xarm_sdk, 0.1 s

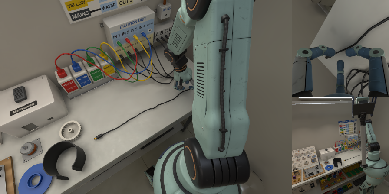R 300 -265 62, -29 -31 -91, 91 20 -36, 28, tips 0 -22 133, 19 11 133, -19 11 133. Base. Head -32 58. Camera 28 174 695, 45 -28 -85, -53 -85 0
arm.set_servo_cartesian([300.1, -265.0, 62.4, -158.5, 13.1, 107.2])
arm.set_gripper_position(165)
arm.move_thumb(0.0, -21.8, 132.9)
arm.move_index(18.9, 10.8, 132.7)
arm.move_middle(-18.7, 10.9, 132.7)
base.move(0.0, 0.0, 0.0)
head.move(-31.9, 57.9)

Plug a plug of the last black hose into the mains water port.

arm.set_servo_cartesian([300.3, -282.6, 66.9, -153.6, 12.2, 121.5])
arm.move_index(18.5, 10.5, 132.4)
arm.move_middle(-19.2, 11.1, 132.8)
